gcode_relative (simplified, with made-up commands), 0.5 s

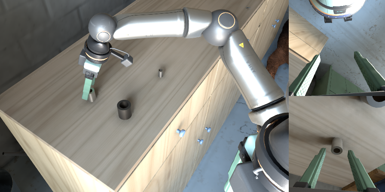R 499 -518 47, 32 -12 -94, 34 94 0, 51. L 283 -30 254, 0 0 -100, 0 100 0, 80. Camera 417 49 596, -10 -67 -73, -98 18 -3

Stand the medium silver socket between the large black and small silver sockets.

T1 G91 G1 X0.3 Y-0.4 Z-21.9
